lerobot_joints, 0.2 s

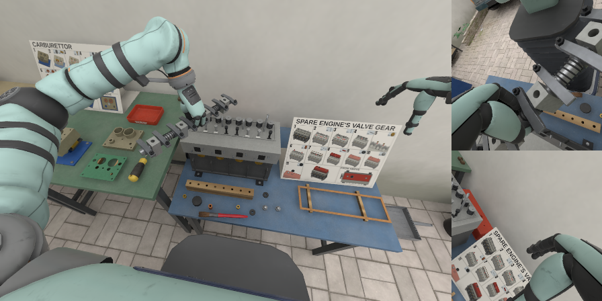R joints 61 95 -44 118 107 -74 52, 456 -327 1179, 0 0 -100, 98 21 0, 81, tips 13 -10 103, 18 89 104, 3 90 105. L joints 69 55 -49 102 142 -115 -21, 424 167 1106, 14 25 -96, 48 83 28, 0, tips 13 -39 102, 18 -44 105, 4 -41 104. Torso joints 335. Base. Head 9 51. Camera 92 12 1457, 58 10 -81, 16 -99 -1
{"right_j1.pos": 60.6, "right_j2.pos": 95.2, "right_j3.pos": -44.0, "right_j4.pos": 117.5, "right_j5.pos": 106.5, "right_j6.pos": -73.9, "right_j7.pos": 52.4, "right_grip.pos": 100, "right_thumb_x.pos": 12.7, "right_thumb_y.pos": -10.4, "right_thumb_z.pos": 103.3, "right_index_x.pos": 17.8, "right_index_y.pos": 89.1, "right_index_z.pos": 104.2, "right_middle_x.pos": 3.4, "right_middle_y.pos": 89.6, "right_middle_z.pos": 105.2, "left_j1.pos": 69.2, "left_j2.pos": 55.2, "left_j3.pos": -49.1, "left_j4.pos": 101.9, "left_j5.pos": 142.1, "left_j6.pos": -115.0, "left_j7.pos": -20.8, "left_grip.pos": 0, "left_thumb_x.pos": 13.4, "left_thumb_y.pos": -39.1, "left_thumb_z.pos": 101.7, "left_index_x.pos": 18.0, "left_index_y.pos": -43.7, "left_index_z.pos": 104.5, "left_middle_x.pos": 3.6, "left_middle_y.pos": -41.1, "left_middle_z.pos": 104.2, "t1.pos": 335.5, "forward.pos": 0.0, "left.pos": 0.0, "turn_left.pos": 0.0, "pan.pos": 9.3, "tilt.pos": 51.0}

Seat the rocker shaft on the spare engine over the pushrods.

{"right_j1.pos": 60.4, "right_j2.pos": 95.5, "right_j3.pos": -44.0, "right_j4.pos": 117.7, "right_j5.pos": 106.5, "right_j6.pos": -73.6, "right_j7.pos": 52.3, "right_grip.pos": 100, "right_thumb_x.pos": 12.6, "right_thumb_y.pos": -10.2, "right_thumb_z.pos": 103.3, "right_index_x.pos": 17.8, "right_index_y.pos": 89.0, "right_index_z.pos": 104.3, "right_middle_x.pos": 3.4, "right_middle_y.pos": 89.4, "right_middle_z.pos": 105.3, "left_j1.pos": 71.0, "left_j2.pos": 48.6, "left_j3.pos": -50.7, "left_j4.pos": 96.0, "left_j5.pos": 143.5, "left_j6.pos": -120.2, "left_j7.pos": -29.9, "left_grip.pos": 0, "left_thumb_x.pos": 22.0, "left_thumb_y.pos": -64.4, "left_thumb_z.pos": 86.4, "left_index_x.pos": 14.9, "left_index_y.pos": -14.8, "left_index_z.pos": 85.6, "left_middle_x.pos": 3.5, "left_middle_y.pos": -39.9, "left_middle_z.pos": 103.6, "t1.pos": 335.7, "forward.pos": 0.0, "left.pos": 0.1, "turn_left.pos": 0.0, "pan.pos": 9.4, "tilt.pos": 51.0}
